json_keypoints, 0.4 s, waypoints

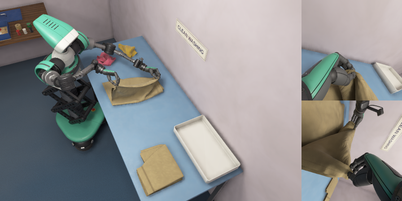R 515 -47 1016, 61 -62 -49, 71 70 0, 0, tips 18 46 121, 22 62 127, 4 59 126, -12 53 122, -27 55 110. L 774 216 929, 66 -68 -32, -71 -70 1, 0, tips 15 -45 122, 18 -61 126, 3 -57 125, -13 -52 122, -28 -54 110. Base. Camera 1150 -1123 2320, -19 60 -77, 94 33 2
{"right": {"points": [441.4, 27.6, 1074.2, 507.7, -54.4, 1016.0, 522.0, -40.3, 1015.9], "thumb": [18.2, 46.4, 121.0], "index": [21.6, 62.5, 126.5], "middle": [3.9, 58.7, 125.7], "ring": [-12.2, 52.8, 121.6], "little": [-27.3, 54.7, 109.6]}, "left": {"points": [694.7, 297.6, 966.9, 767.2, 209.2, 929.0, 781.4, 223.2, 928.9], "thumb": [14.5, -45.1, 122.2], "index": [18.0, -60.6, 126.2], "middle": [2.9, -57.3, 125.3], "ring": [-12.6, -51.7, 121.7], "little": [-27.6, -54.0, 109.6]}, "base": [0.0, 0.0, 0.000]}

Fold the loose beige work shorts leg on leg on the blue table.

{"right": {"points": [420.6, 48.0, 1051.1, 488.1, -34.8, 995.6, 502.4, -20.8, 995.6], "thumb": [19.5, 69.8, 108.0], "index": [19.9, 39.2, 117.4], "middle": [4.5, 50.2, 121.1], "ring": [-12.3, 53.7, 121.7], "little": [-27.2, 54.7, 109.6]}, "left": {"points": [686.4, 305.4, 958.2, 759.9, 217.6, 921.0, 774.0, 231.7, 921.0], "thumb": [19.4, -72.8, 107.1], "index": [19.5, -38.8, 117.9], "middle": [4.1, -48.8, 120.8], "ring": [-12.6, -51.5, 121.6], "little": [-27.6, -54.6, 109.5]}, "base": [-0.3, 0.4, 0.000]}
